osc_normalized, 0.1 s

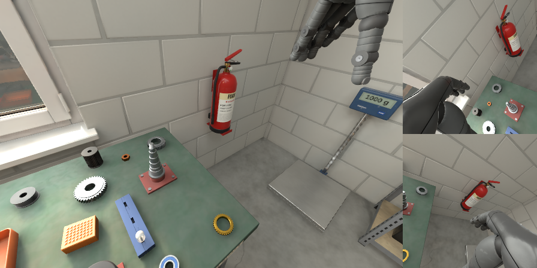R 424 -243 436, 0 0 -100, 100 0 0, 96, tips 15 -12 123, 21 106 124, 4 106 125, -13 107 122, -28 104 102. L 502 93 511, 0 0 -100, -100 0 0, 96, tips 15 12 123, 21 -106 124, 4 -106 125, -13 -107 122, -28 -104 102. Base. Head -10 24. Camera 203 -21 489, 78 -16 -60, -17 -99 4

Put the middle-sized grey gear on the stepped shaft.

[0.000, 0.000, 0.000, 0.000, 0.000, 0.000, -1.00, 0.000, 0.000, 0.000, 0.000, 0.000, 0.000, 0.000, 0.000, 0.000, 0.000, 0.000, 0.000, 0.000, 0.000, 0.000, 0.000, 0.000, 0.000, 0.000, 0.000, 0.000, -1.00, 0.000, 0.000, 0.000, 0.000, 0.000, 0.000, 0.000, 0.000, 0.000, 0.000, 0.000, 0.000, 0.000, 0.000, 0.000, 0.021, -0.084, -0.022, 0.000, 0.000]
